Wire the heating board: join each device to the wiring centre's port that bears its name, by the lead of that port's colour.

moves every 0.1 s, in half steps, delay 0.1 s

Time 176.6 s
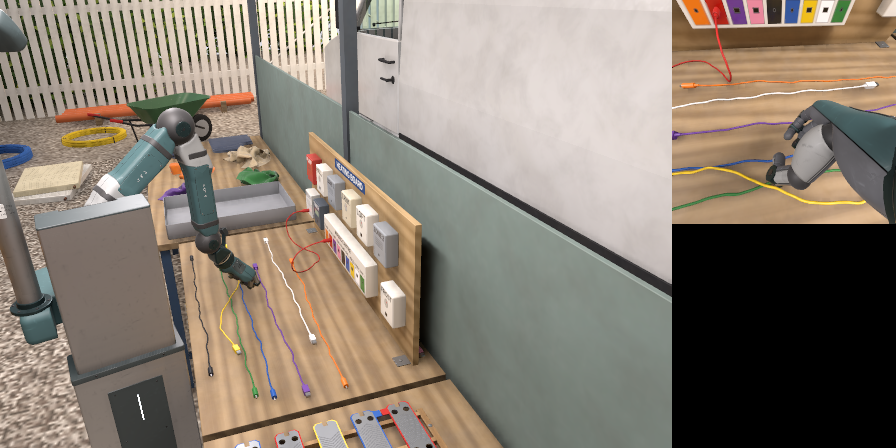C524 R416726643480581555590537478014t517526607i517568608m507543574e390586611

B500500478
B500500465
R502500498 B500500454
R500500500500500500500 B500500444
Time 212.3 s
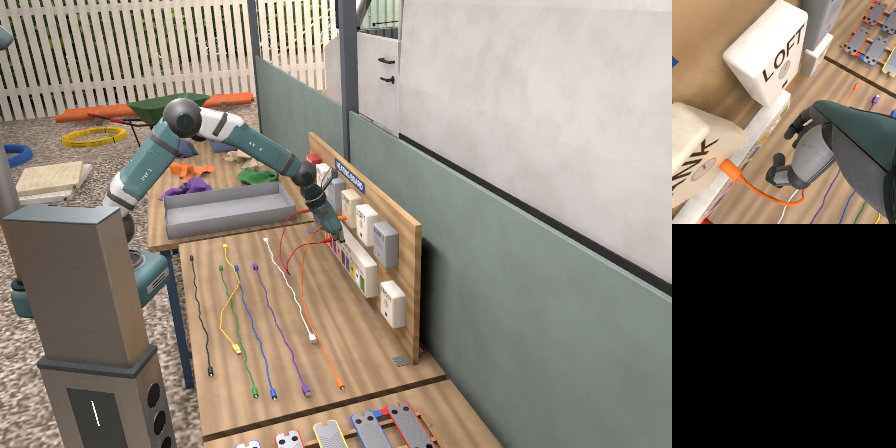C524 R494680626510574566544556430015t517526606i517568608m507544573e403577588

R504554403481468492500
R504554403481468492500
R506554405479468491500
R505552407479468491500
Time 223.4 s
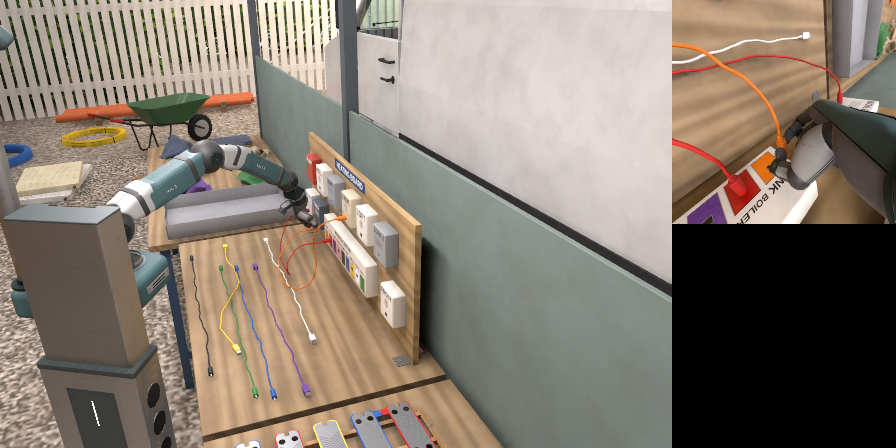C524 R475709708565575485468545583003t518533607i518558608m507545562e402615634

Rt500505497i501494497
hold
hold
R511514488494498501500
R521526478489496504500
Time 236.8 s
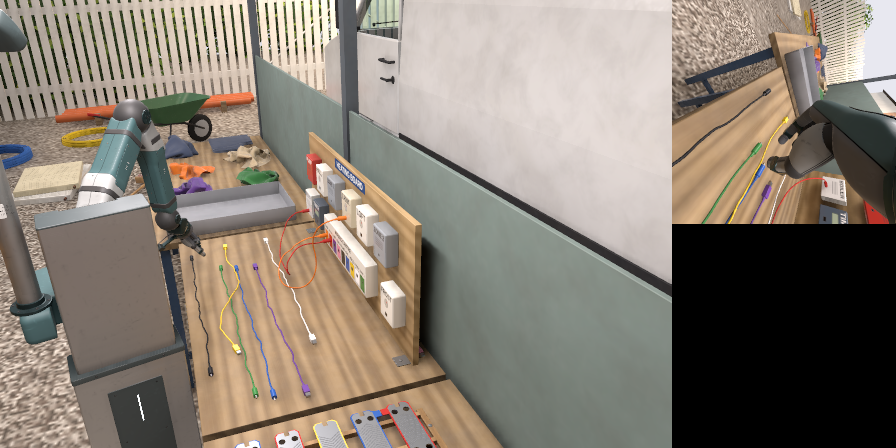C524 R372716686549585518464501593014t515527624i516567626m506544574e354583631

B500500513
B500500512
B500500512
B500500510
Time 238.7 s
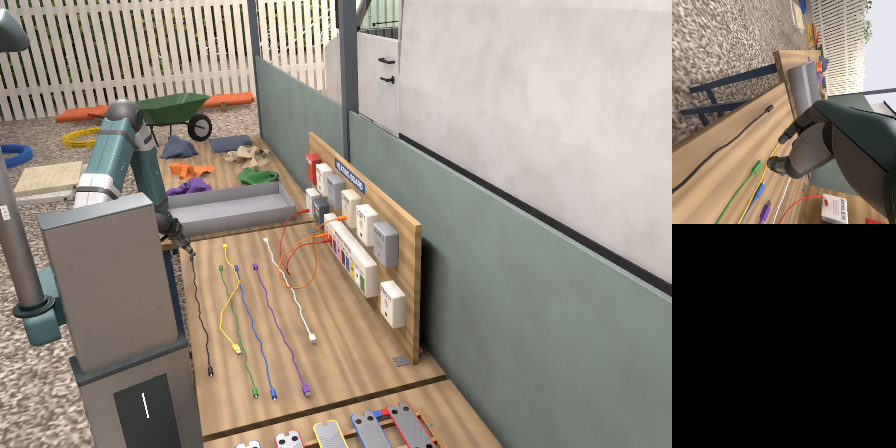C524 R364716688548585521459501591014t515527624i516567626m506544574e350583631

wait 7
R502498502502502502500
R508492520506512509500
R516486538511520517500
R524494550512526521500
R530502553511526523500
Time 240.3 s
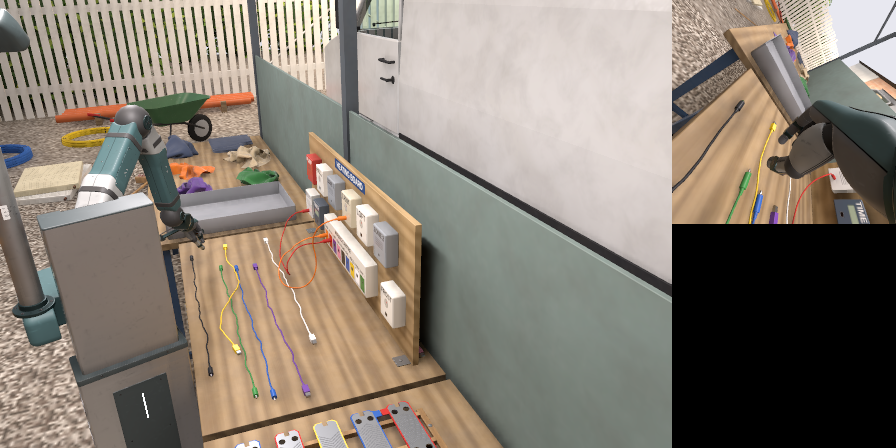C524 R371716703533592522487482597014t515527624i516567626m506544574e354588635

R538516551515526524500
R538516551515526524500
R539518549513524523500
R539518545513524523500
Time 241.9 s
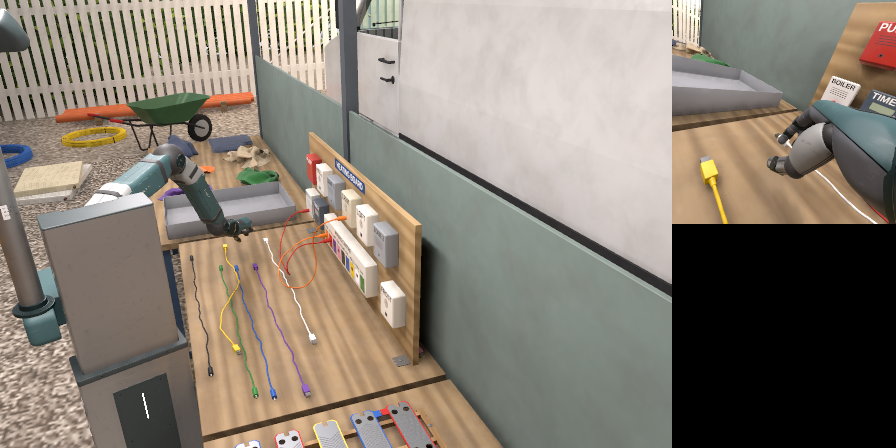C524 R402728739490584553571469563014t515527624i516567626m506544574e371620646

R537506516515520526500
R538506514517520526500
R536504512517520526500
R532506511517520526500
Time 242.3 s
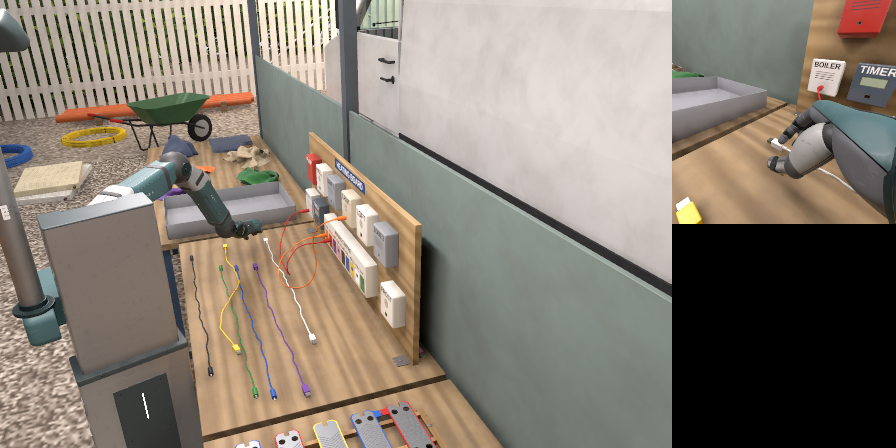C524 R411729744483573566586479546014t515527624i516567626m506544574e375628646

R531510509517520526500
R529514508517520526500
R521522507515518528500
R513528507513516525500
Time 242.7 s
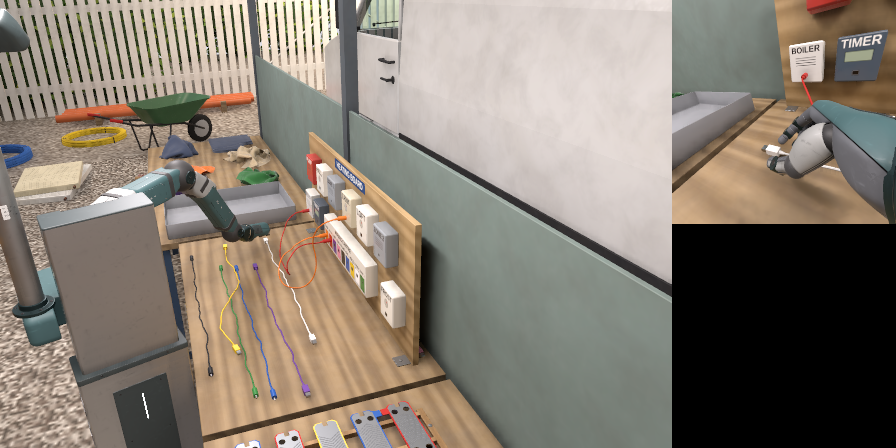C524 R416730746479562575594491533014t515527624i516567626m506544574e376634646

R507520506509510514500
R504508501
hold
R500500498500500500500
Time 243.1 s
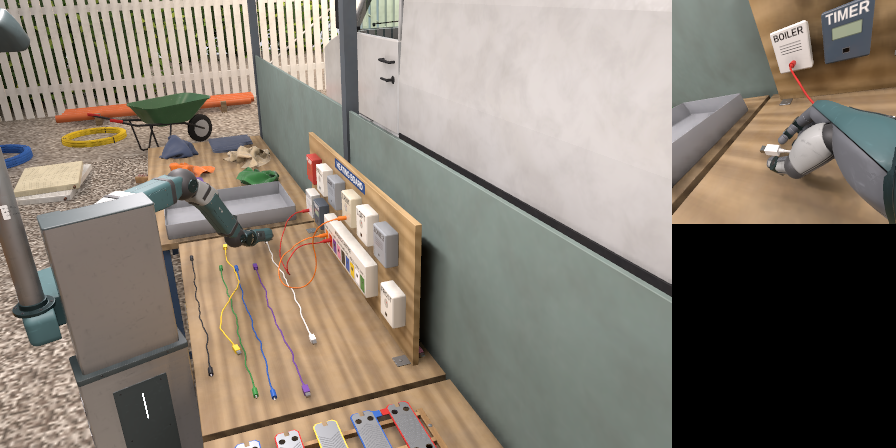C524 R418734748478555581597500526014t515527624i516567626m506544574e377639646

hold
hold
R508506518
R517514536
R516522538
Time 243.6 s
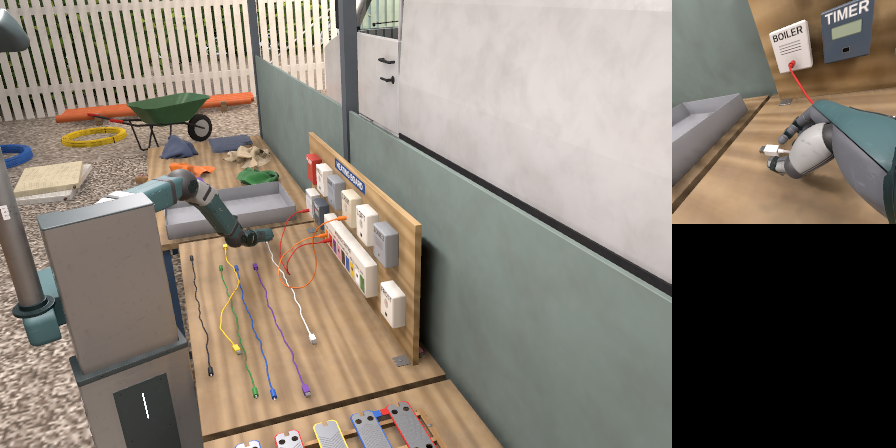C524 R418734749478554581597500526014t515527624i516567626m506544574e377641646

R511526527
R506526518
R504524511
R501516504
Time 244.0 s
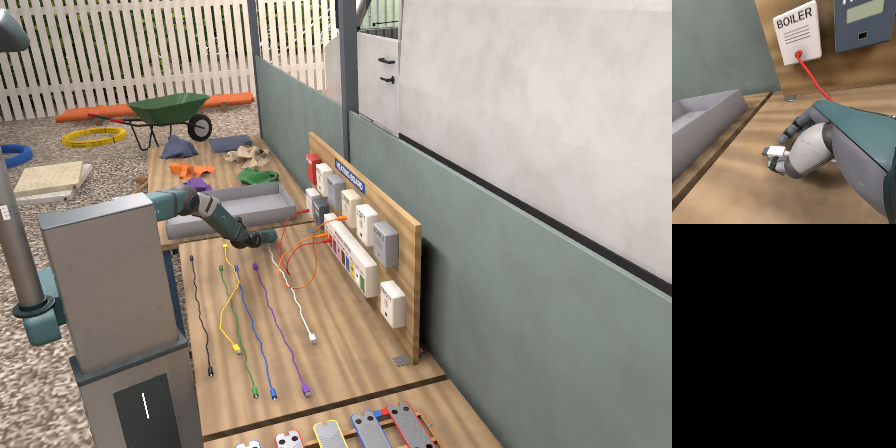C524 R421739755478555581596500526014t515527624i516567626m506544574e376653646

hold
hold
Rt499505500i500494500
hold
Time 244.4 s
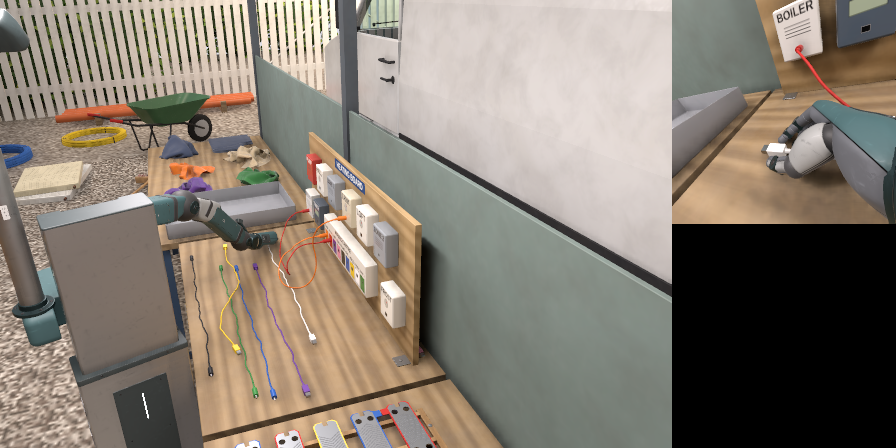C524 R421741756478554581596500526013t516527624i516567626m506544574e376657646

hold
Rt499504500i500493500
Rt499504500i500494500
Rt499504500i500493500
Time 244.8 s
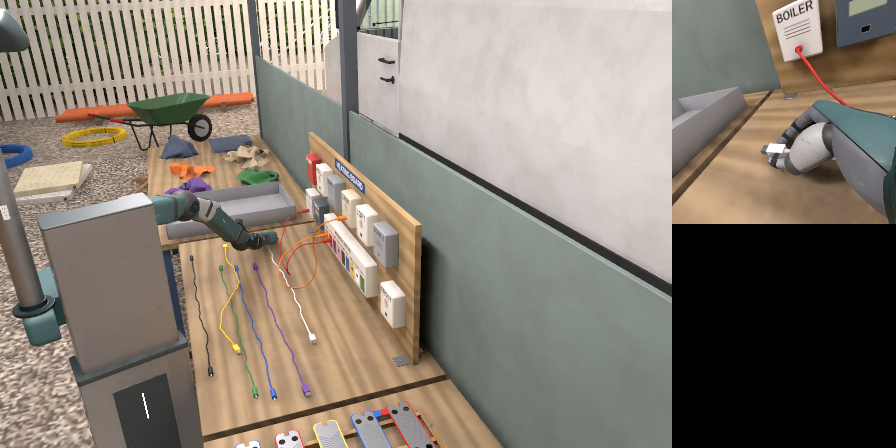C524 R421741756478554581596500526006t516532625i516561626m506544574e376657645

Rt500503499i501494498
Rt500510497i502488496m500500498
Rt501517494i503482492m500500497
R500502500t501519493i503481492
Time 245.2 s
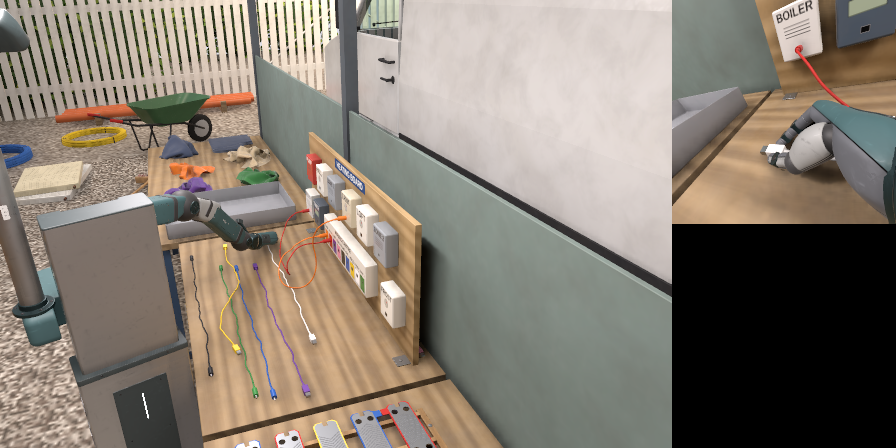C524 R421741756478554581596500526004t516532625i516558626m506544573e376657646

R500500500t501520493i503481492m500500497
R500494500m500500497
R500484498m500500497
R501468496t500514496i502487496m500500497
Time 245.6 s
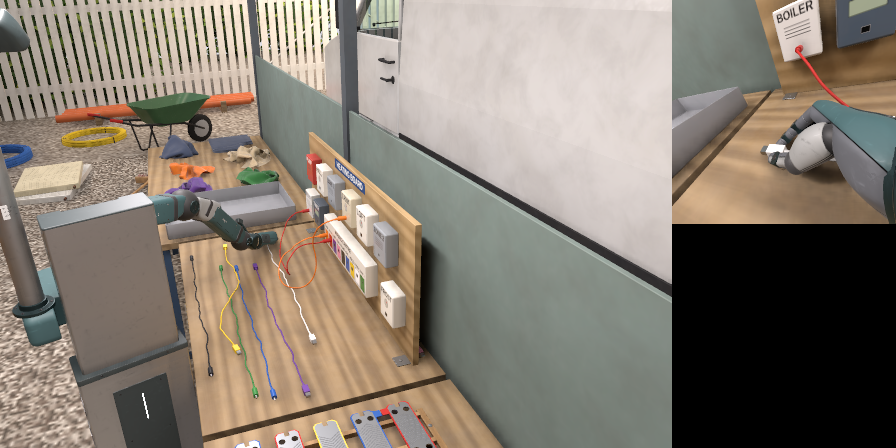C524 R421741756478554581596500526003t516533624i516558625m506544570e376656646

R502458492t500509498i502491498m500500497
R502454492t500510497m500500497
R502460492m500500497
R501476496i501490496m500500497
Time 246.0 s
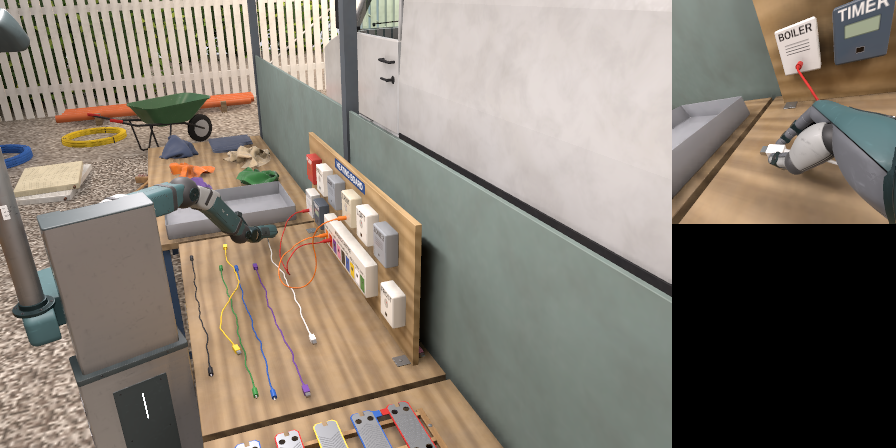C524 R421732754478554581597500526004t516532624i516559626m506544566e377646646

hold
hold
Rm500501498
R501496494
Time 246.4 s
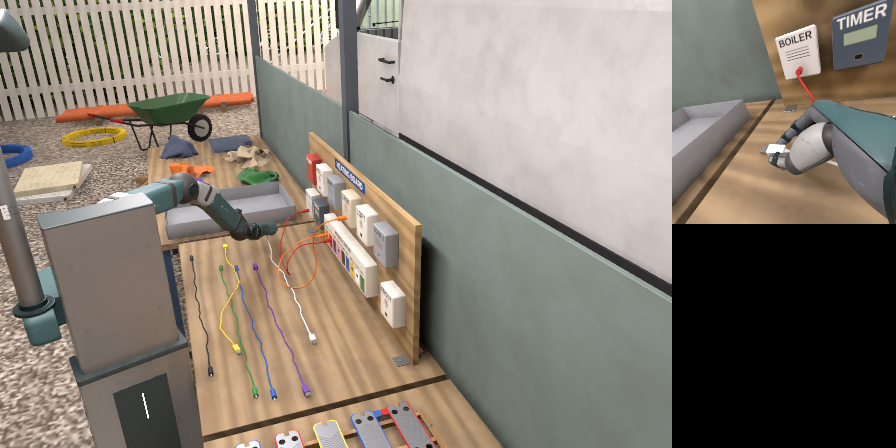C524 R422730754478555581597500526004t515533624i516558626m507544564e377643646

R504482470500502500500
R507466440500504500500
R510466414500508500500
R513476401498510502500t501511497i502488497
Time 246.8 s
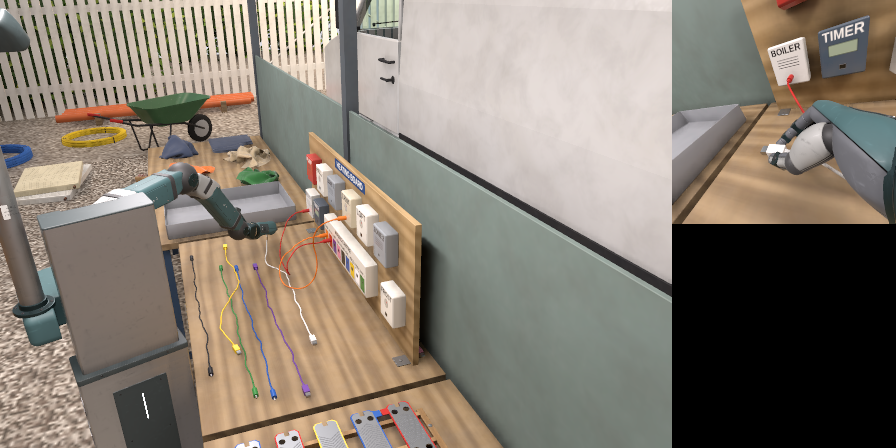C524 R423726746480554582597500524004t515533624i516558626m507545562e378634645

R512486396495510503500t501513496i502487496
R512490394495510503500t502515496i503485495
R512494394495512503500t502517494i503483493
R512496394495512503500t502519494i503481493
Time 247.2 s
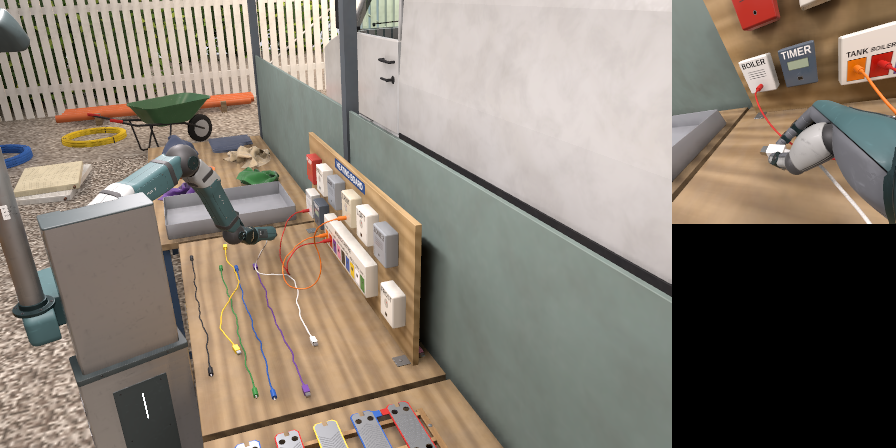C524 R426722721486556581599502515004t516533624i517558626m507545562e383616638

R514496395495512505500t502519493i503481492
R514496395493514505500
R515496393492514507500
R515496393490514508500
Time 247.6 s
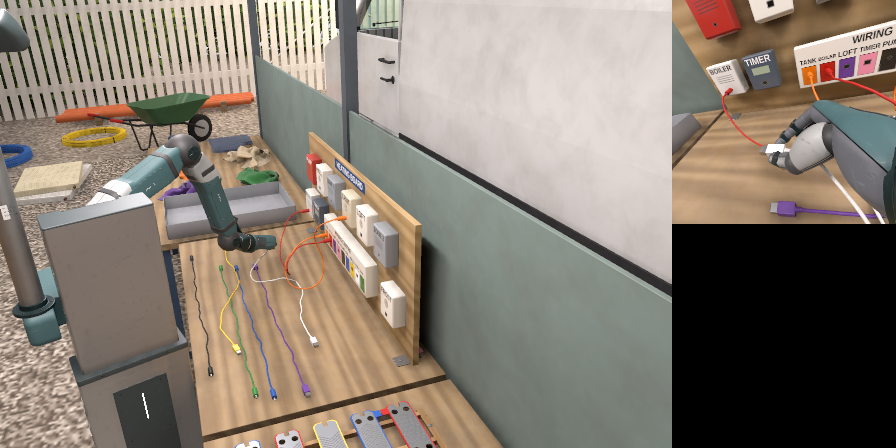C524 R429722701491559580600506507003t516533624i518558626m507545562e386610633

R514494395490516510500
R517492393490516510500
R517490393490518510500
R516488395490518510500
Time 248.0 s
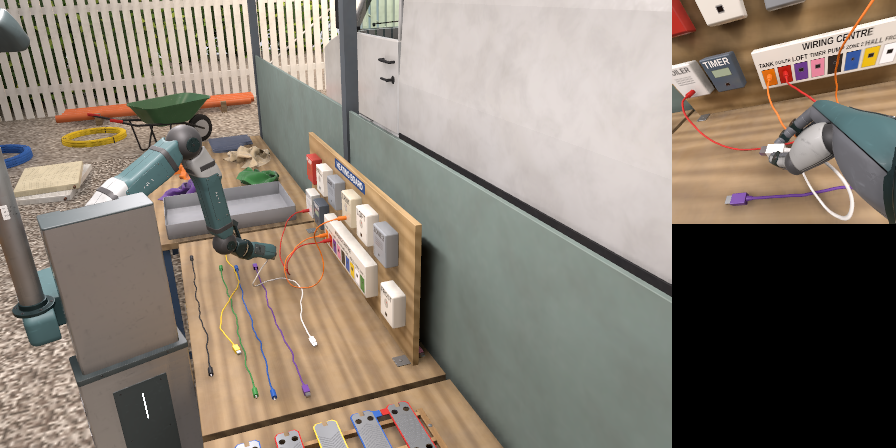C524 R433720676497565576599513493003t516533624i519558626m507545562e391599622

R516486395494518507500t503519494
R517486393498520502500
R517488393500520500500
R517490393500522500500t504519493
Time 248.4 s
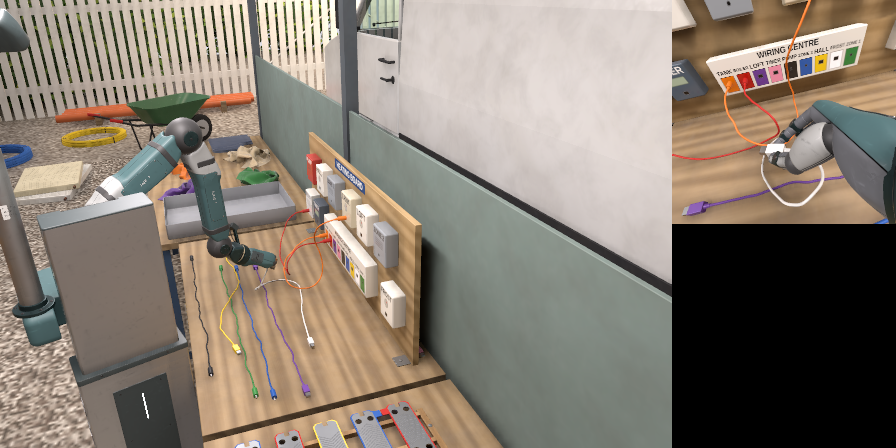C524 R436717657505567574597515480003t516533624i519558626m507545562e394594614

R514492395500522500500
R513494402500520500500
R509498439500514500500
R505500477
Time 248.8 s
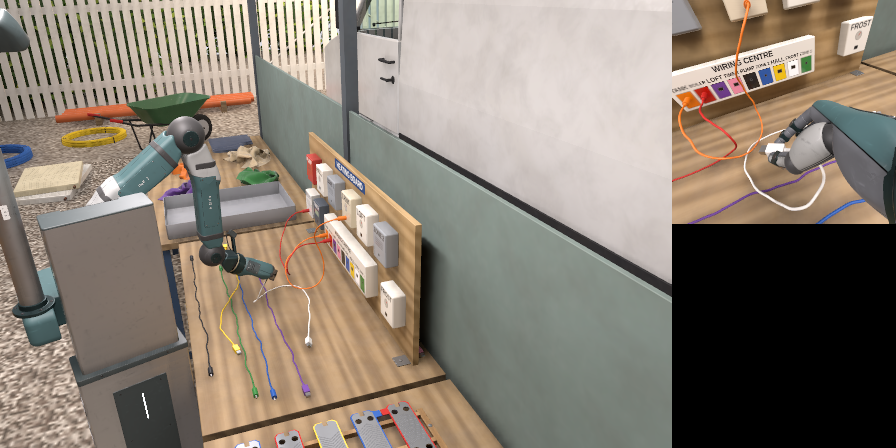C524 R439716636516566573593516466003t517533624i519558626m507545562e398591604

Rt504516495i500483493
Rt504510497i499488496
Rt503509498i499490497
Rt501509498i500491497
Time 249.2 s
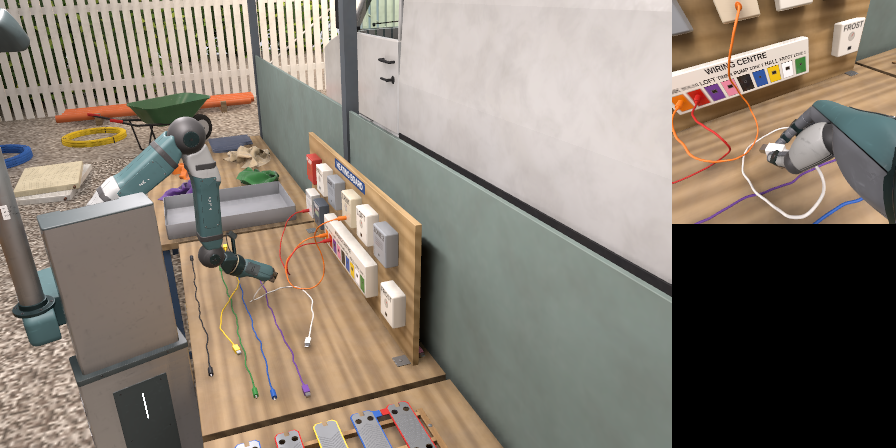C524 R439716635517566573592516465004t519533624i517558626m507545562e399591603

Rt499509498
B502500499
B508500495
B517500490
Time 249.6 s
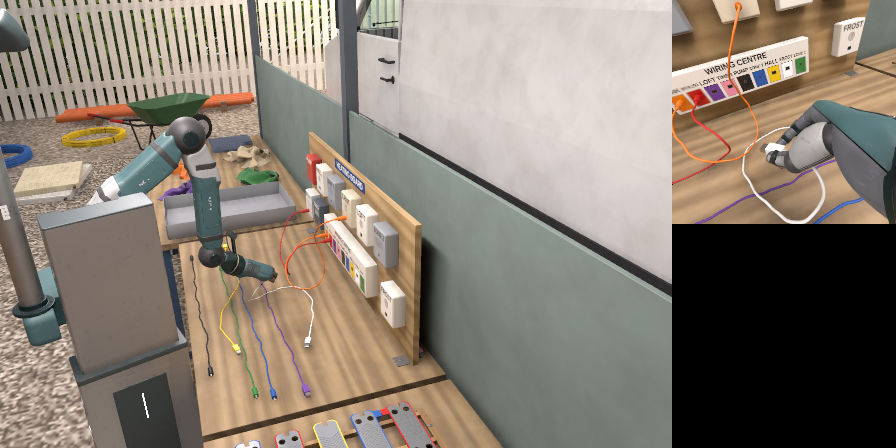C524 R439716635517566573592516464004t519533625i516559626m507545562e399591604

B527500485
Rt498510497 B535499480
R500500500 B543499475
B550499472
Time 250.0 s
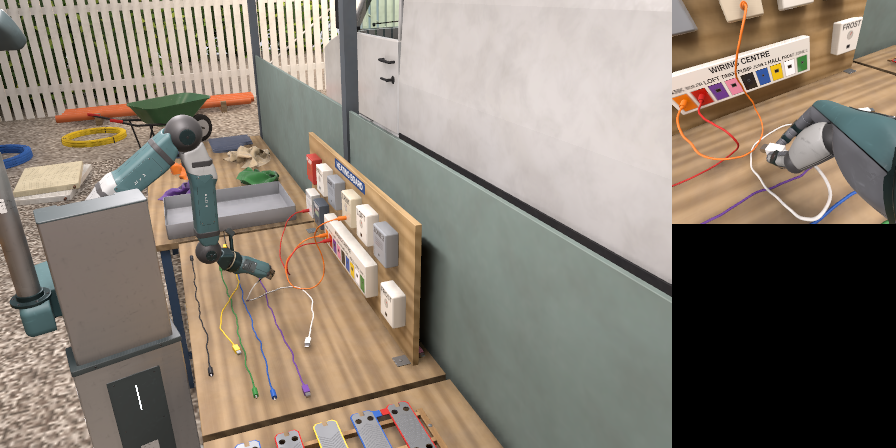C524 R437716641520566572590516460004t518533625i516559626m507545562e395591610

B557498469
B562498464
B566498463
B569498462
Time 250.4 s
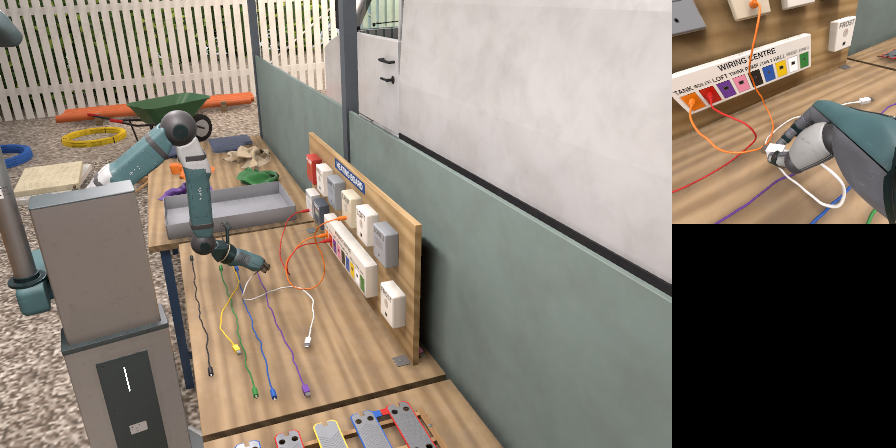C524 R432716653527566570586515452004t517533625i516559626m507545562e388591625

B570497460
B571497460
R500500498 B571497461
B570497462
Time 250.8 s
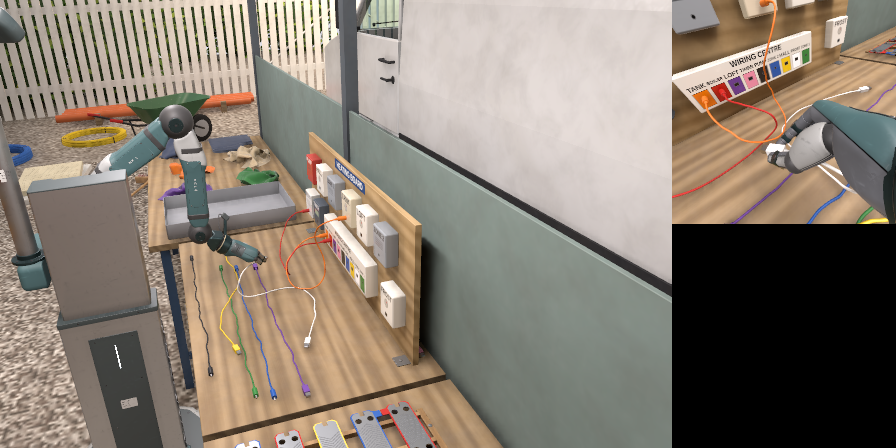C524 R427716670536566565579515440004t517533625i516559626m507545562e380591651

B567498463
B562498467
B557498468
B551498471
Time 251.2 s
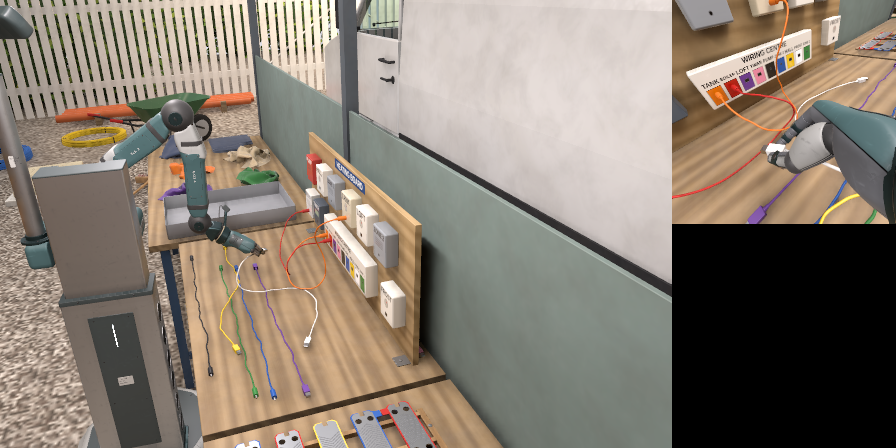C524 R425716684543567561572515432004t517533625i516559626m507545562e376591670

B544499476
B536499481
B528499485
R500500500 B519499490
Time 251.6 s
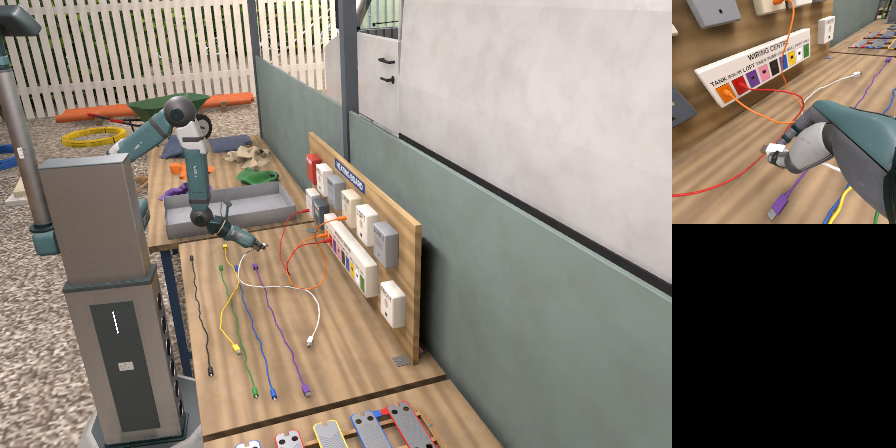C524 R425716692547567558568515428004t517533625i516559626m507545562e375591680

B509499495
Rt499509497i502490497 B502499493
B500499481
R500498498 B500499462
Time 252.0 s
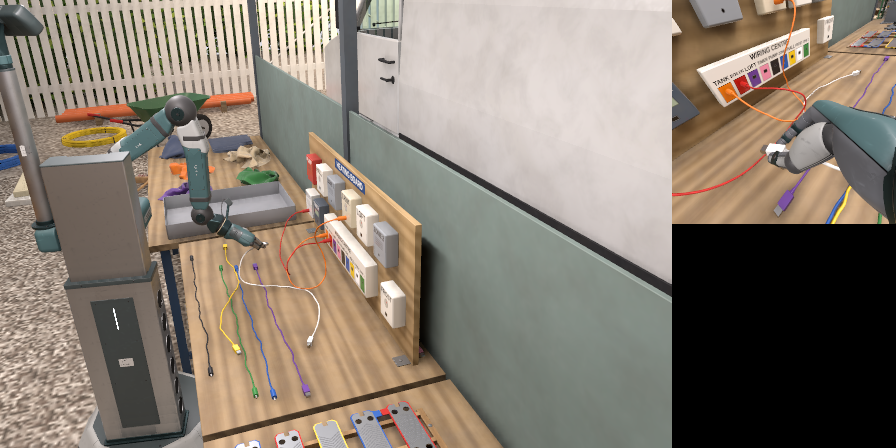C524 R425716694548566558567515427004t517533625i516559626m507545562e375591684

B500499446
R500500498 B500499437
B500499432
B500499433
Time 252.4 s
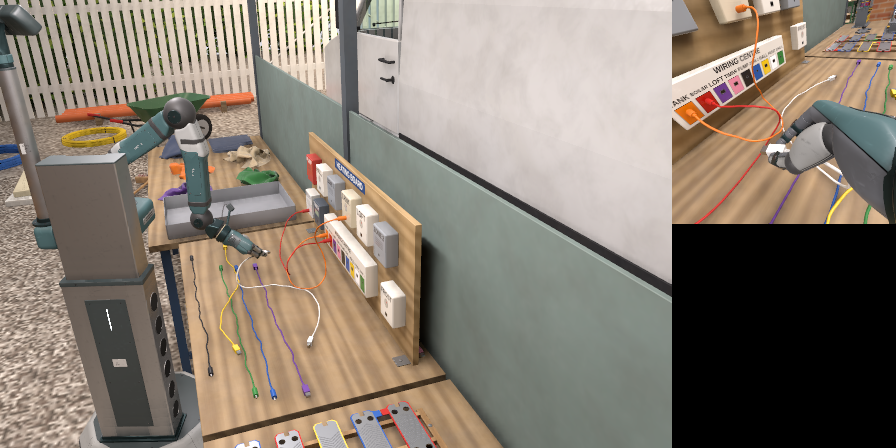C524 R428716675556567549554515417004t516533624i516559626m507545562e376591674

B499499440
B499499452
B500499467
B500499484
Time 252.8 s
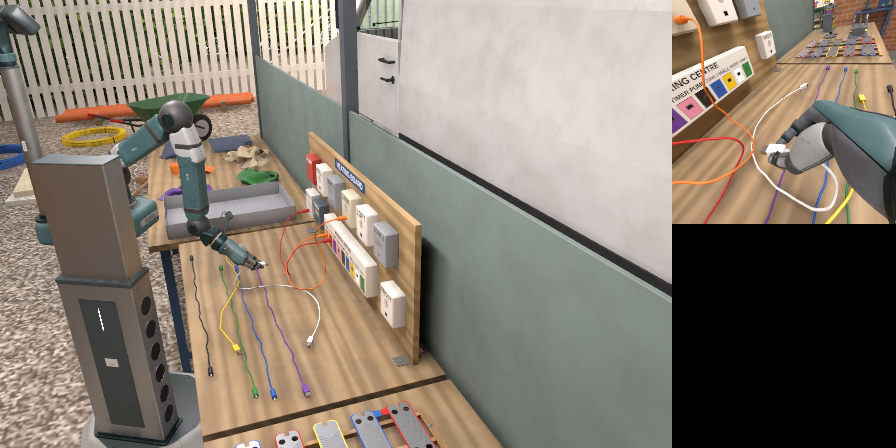C524 R428716654564567539539516409004t516533624i516559626m507545562e377591660

R499500504
R500500502
hold
hold
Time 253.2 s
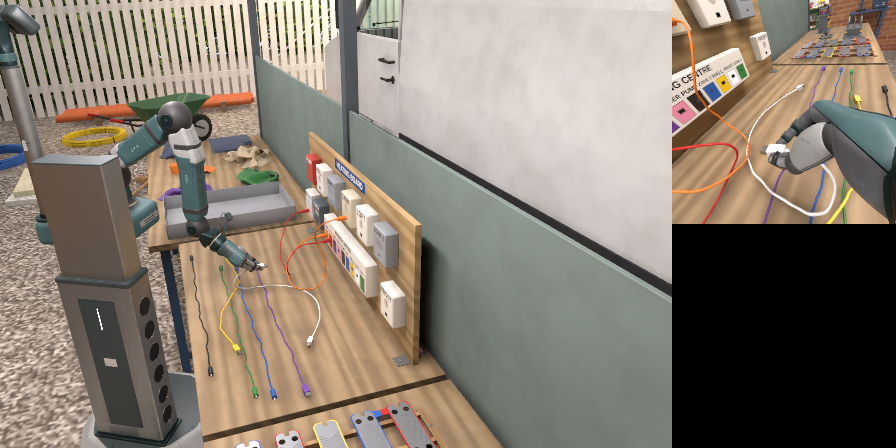C524 R428716653564566539539516409004t516533624i516559626m507545562e377591660

R531486488 B500500500
R564476477498500498500
R587480467496500491500t501510497i501489496
R593494458495502487500
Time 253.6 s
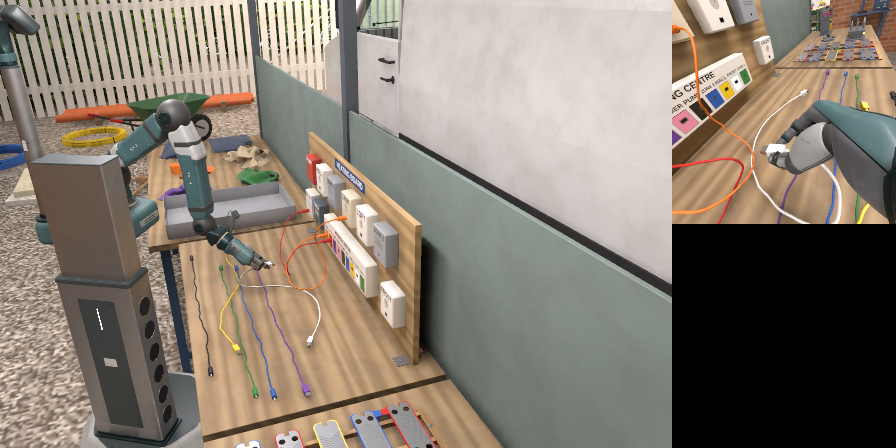C524 R436713650565566538539514409004t516533624i516559626m507545562e376590660

R594504453495502487500
R593508448495502487500t501512496i502488496
R591510446494504489500t501514495i502486495
R590508443494504489500t501516495i503484495
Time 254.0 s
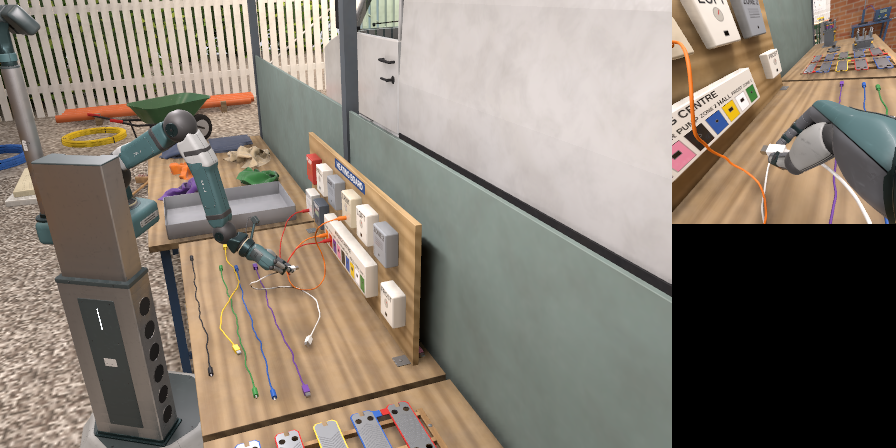C524 R459714639572560534538506408004t516533624i516558626m507545562e381600657

R588506441494504491500t501518494i503482493
R587502439495504493500t501519494i503480493
R587498437497504497500
R587494439
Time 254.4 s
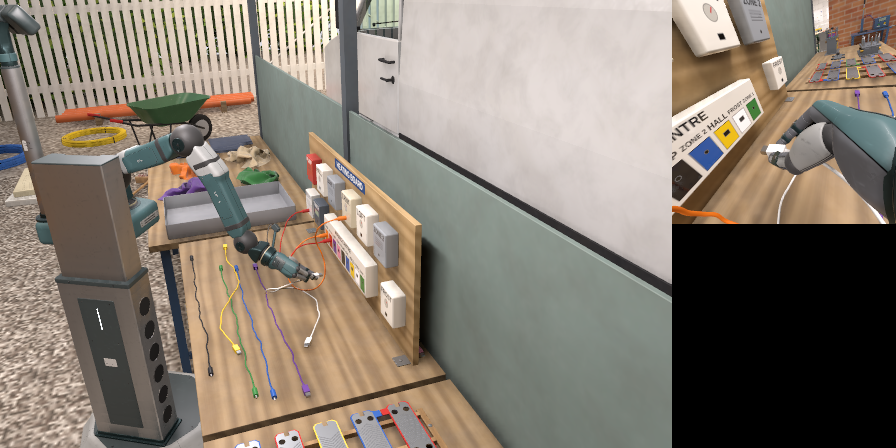C524 R476714629576558531537502407003t516533624i516558626m507545562e385607654

R582492450
R574490461
R562492476
R549494490500498502500
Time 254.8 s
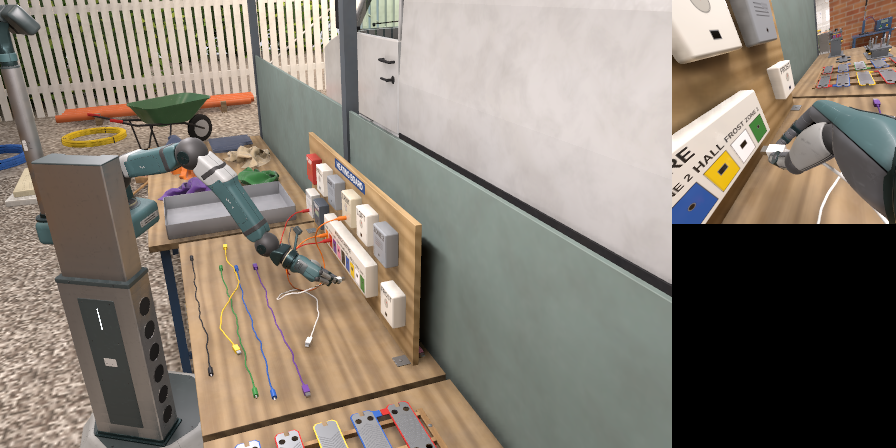C524 R495713620576558530536502407003t516533624i516558626m507545562e388619651

R529498498
Rt501516494i503483493
Rt501511497i502489496
R498498498t501509498i502490497
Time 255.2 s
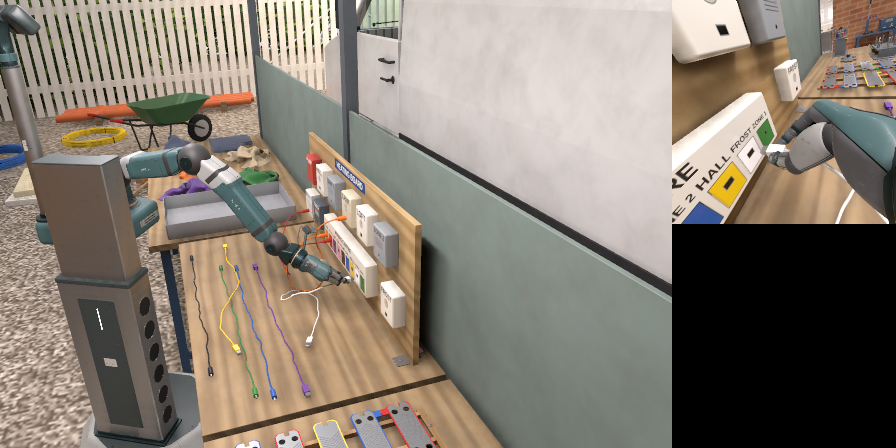C524 R498713619575559531537502407004t516533624i516558626m507545562e389621651

hold
hold
hold
R504496511498498500500
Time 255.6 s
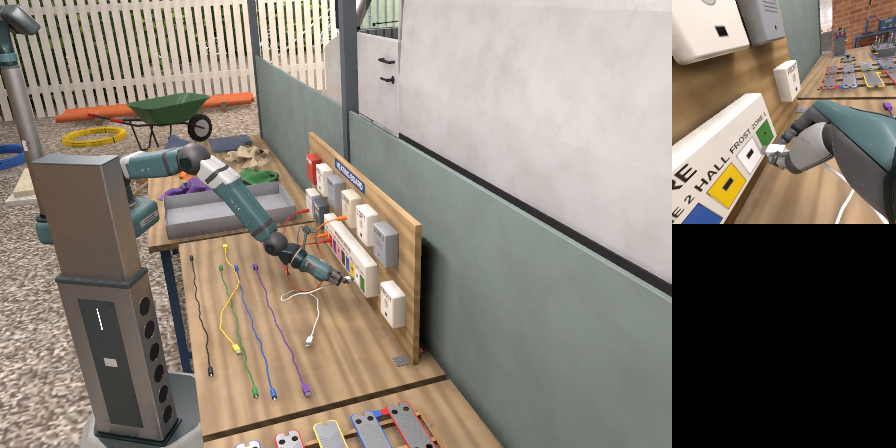C524 R498712619575559531537502407004t516533625i516559626m507545562e389621651

R508494520496494501500
R510494521496494501500
R512496513498496502500
R509500506
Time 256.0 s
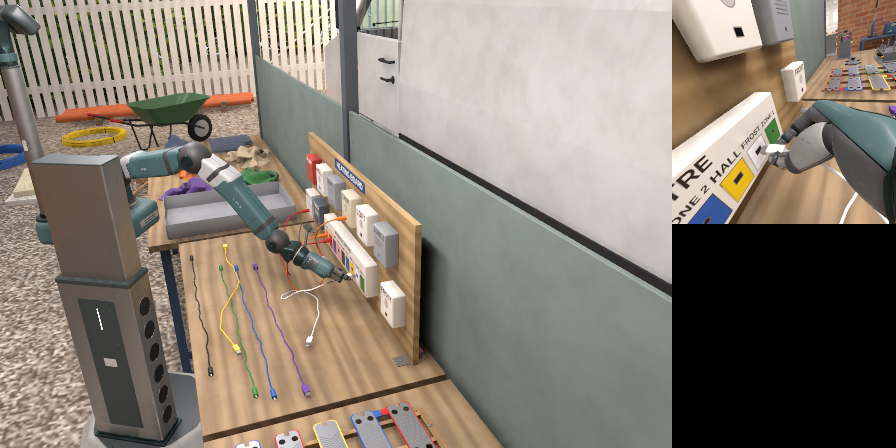C524 R500711623573560532540500408004t516533625i516559626m507545562e389621653

R506504501
R504506499
R507506497
R505504497
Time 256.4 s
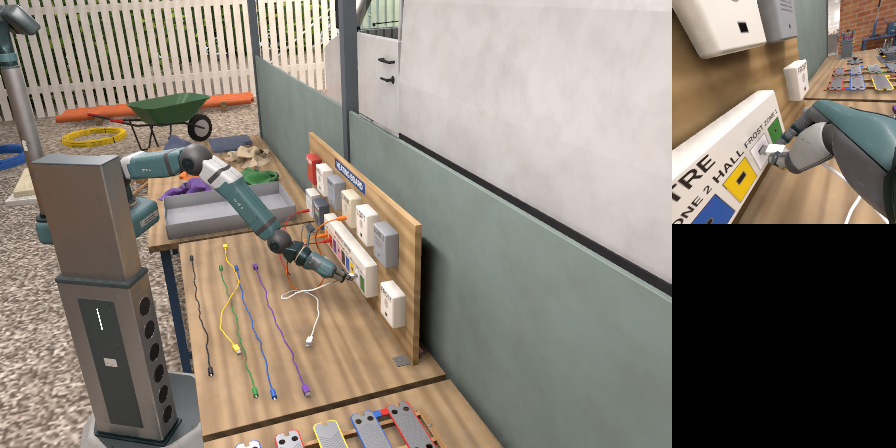C524 R502712623573560532540500408004t516533625i516559626m507545562e390623653

R505502497
R506498499
R508498502
R507498506t502512496i501489496
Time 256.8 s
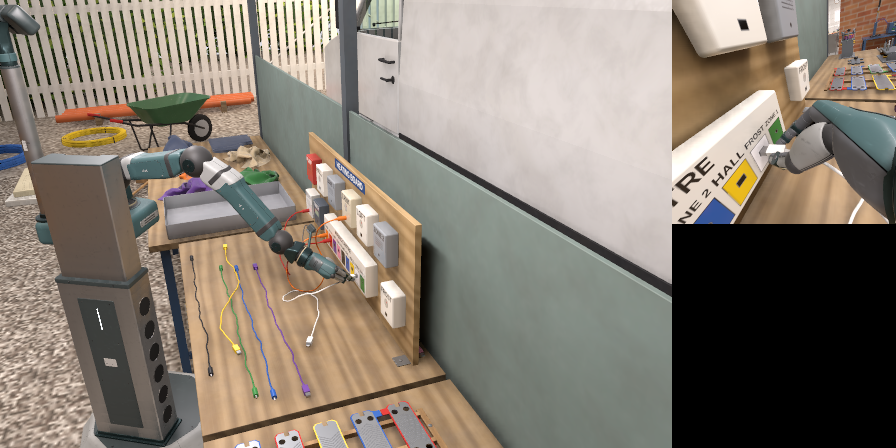C524 R503712623573560532540500408004t515533625i516558626m507545562e390624653

R507500508500498500500t503514495i502487495
Rt503515495i502485494
Rt503516495i503483494
R503500503t503517494i503481492
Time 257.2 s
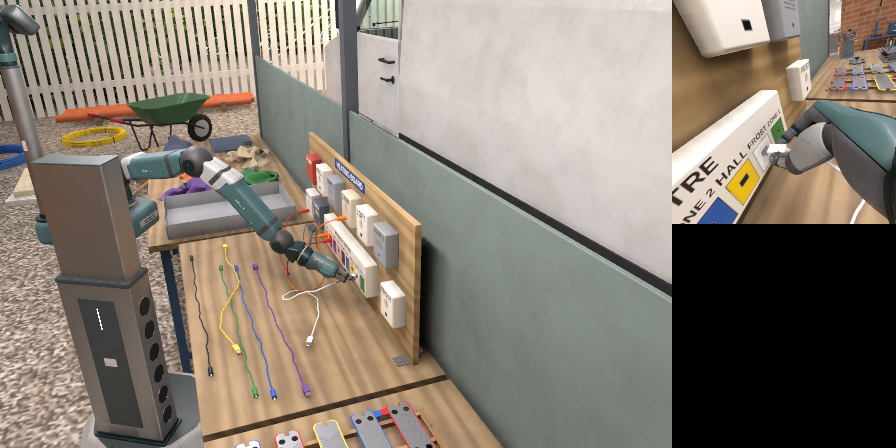C524 R503712623573560532541500409003t515534624i516559626m507545562e390624653

Rt504518494i504480492
hold
hold
hold
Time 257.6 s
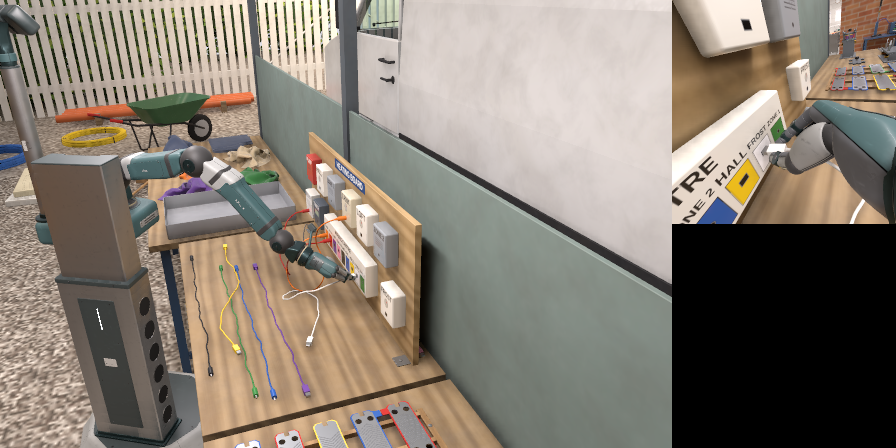C524 R503712623573560532541500409003t516534624i518559626m507545562e390624653

hold
Rt503516495i500481493
Rt503513496i500484494
R503500507t503512496i500486495
Rt503510497i502488496
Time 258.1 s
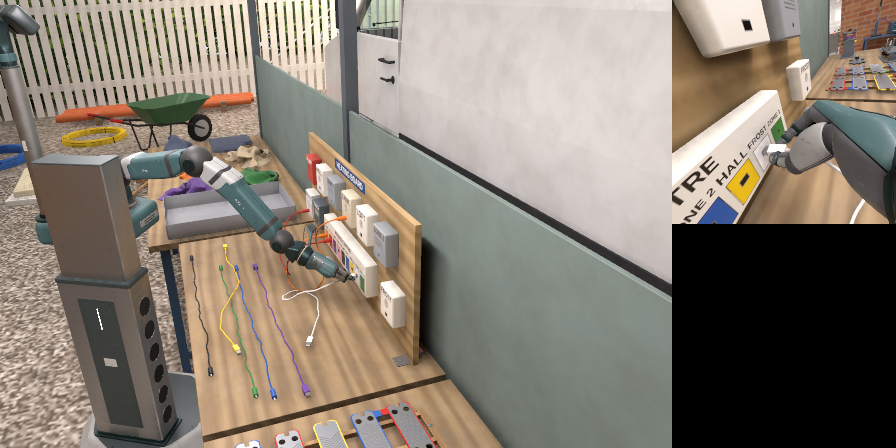C524 R503712623573560532541500409003t516534624i516559626m507545562e390624653

R502502509t503509497i501489496
Rt503509498i502490497
R504500511t503508498
R506500511500498500500t502508498i501490497
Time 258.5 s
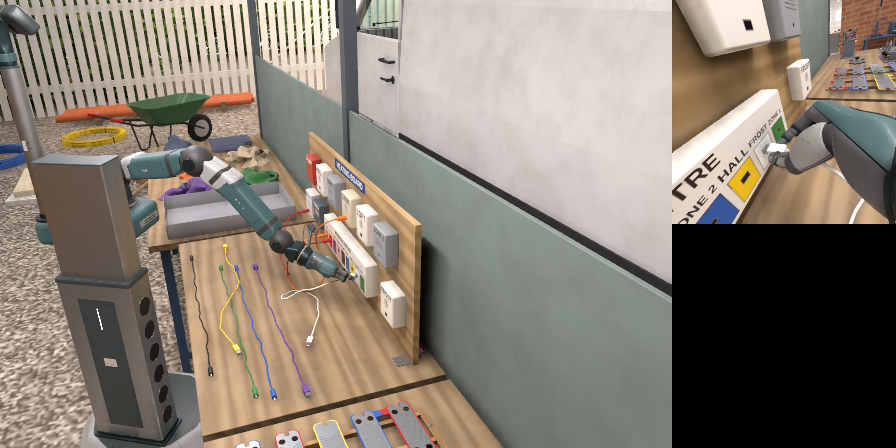C524 R503712624573560533541500409004t516533624i516559626m507545562e390623654

Rt502507498m500500501
R509502508i501490497
hold
hold
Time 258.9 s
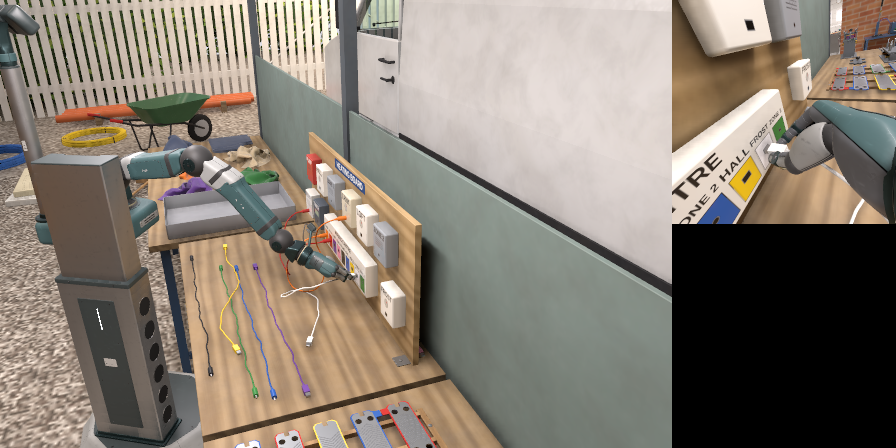C524 R503712624573560533541500409004t516533624i516559626m507545563e390623654

hold
Ri501491497
Rm500500501
Ri501491498
Rt501505499i501493499
R501500504t500502500i500498500
